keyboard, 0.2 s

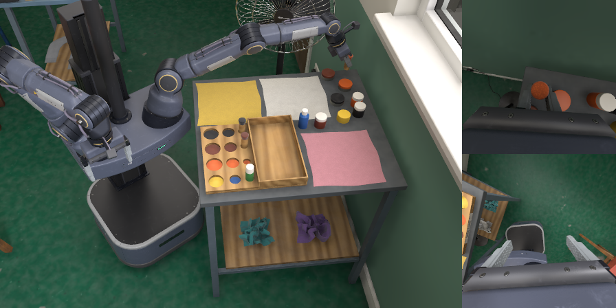R -362 1021 829, 0 100 0, -80 0 -60, 110. L 467 1153 1482, 49 87 10, 20 1 -98, 23. Base. Camera 1238, -1 76 65, 100 1 0

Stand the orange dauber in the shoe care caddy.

L> a24 r23 s23 x4
